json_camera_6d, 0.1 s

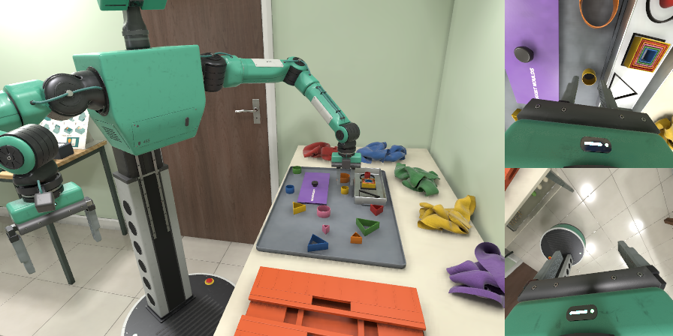R -364 158 610, 7 92 39, -68 33 -65, 110. L 379 58 1288, 7 92 39, 96 4 -27, 39. Base. Camera 640, -7 -92 -39
{"right": {"position": [-0.364, 0.158, 0.610], "rotation": [0.726, 0.225, -0.650, -0.685, 0.331, -0.649], "gripper": 0.110}, "left": {"position": [0.379, 0.058, 1.288], "rotation": [0.267, -0.390, 0.881, 0.961, 0.041, -0.273], "gripper": 0.039}, "base": [0.000, 0.000, 0.000]}

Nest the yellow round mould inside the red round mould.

{"right": {"position": [-0.364, 0.158, 0.610], "rotation": [0.725, 0.224, -0.651, -0.685, 0.331, -0.649], "gripper": 0.110}, "left": {"position": [0.380, 0.062, 1.290], "rotation": [0.267, -0.390, 0.881, 0.961, 0.042, -0.273], "gripper": 0.039}, "base": [0.000, 0.000, 0.000]}
